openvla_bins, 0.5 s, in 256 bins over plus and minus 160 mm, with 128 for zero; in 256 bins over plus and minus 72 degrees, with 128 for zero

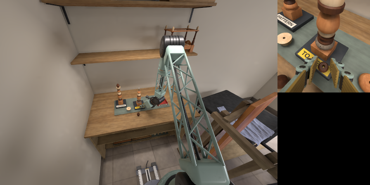R 48 161 1189, -42 29 86, 76 -41 51, 38. Base. Camera 934, 0 -78 -63

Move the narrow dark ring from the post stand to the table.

129 124 121 128 128 128 33 128 128 128
